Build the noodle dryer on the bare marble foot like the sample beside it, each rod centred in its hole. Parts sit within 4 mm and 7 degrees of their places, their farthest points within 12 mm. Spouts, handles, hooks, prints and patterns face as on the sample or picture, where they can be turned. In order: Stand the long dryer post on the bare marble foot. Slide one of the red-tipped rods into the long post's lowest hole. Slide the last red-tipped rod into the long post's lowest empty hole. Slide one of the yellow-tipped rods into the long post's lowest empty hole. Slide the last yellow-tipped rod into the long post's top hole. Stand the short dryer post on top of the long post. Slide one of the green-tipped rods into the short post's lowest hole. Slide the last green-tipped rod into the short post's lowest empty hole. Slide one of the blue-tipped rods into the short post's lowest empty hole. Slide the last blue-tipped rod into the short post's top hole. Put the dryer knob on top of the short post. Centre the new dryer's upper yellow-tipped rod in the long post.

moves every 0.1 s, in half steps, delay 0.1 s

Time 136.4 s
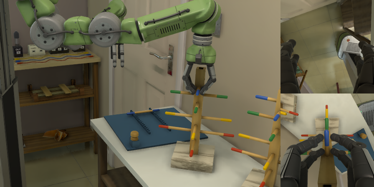C521 R551604546500600501403500523013t518485646i518515647m482515647r482486646e475558547 L477630717500600500514500401126t518574647i518426647m482426647r482574647e427590662

R462466467500518500500
R439474469500532500500e451498489 Le502502501
R419488477500546500500e432508494 Le502504501
R405496487500556500500e421518500
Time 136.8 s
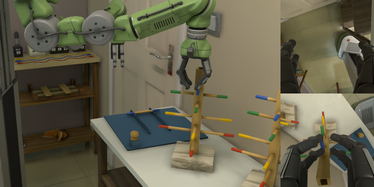C521 R544598540501600501407500536013t518485646i518515647m482515647r482485646e468556544 L477630716500600500513500401126t518574647i518426647m482426647r482574647e427591662

R399506495499562502500
R401514501499564502500
R405524508501564502500
R412534519501562504500
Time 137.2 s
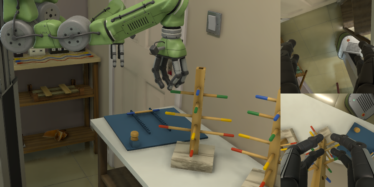C521 R524599539502600500430501572013t518485646i518515647m482515647r482485646e450562545 L477630716500600500514500401126t518574647i518426647m482426647r482574647e428591662

R424546532501562504500
R440558544501562502500
R459566553501562502500
R480570560501560502500e481552514
